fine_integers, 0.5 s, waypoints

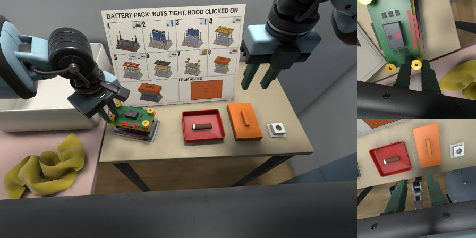R 447 -193 1021, 1 1 -100, 0 -100 -1, 35. L 460 180 893, 1 0 -100, -79 61 0, 18. Base. Head -3 58. Camera 183 -4 1298, 53 -3 -84, -5 -100 0
44683,-19336,102095,-31356,-78,-95,3524,46036,18026,89283,-13778,28168,-36,1816,0,0,0,-505,10062

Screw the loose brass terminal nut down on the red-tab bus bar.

44684,-19317,102110,-31345,-130,-240,3524,46082,18049,89252,-13823,28130,-65,2986,-48,22,2,-500,10045
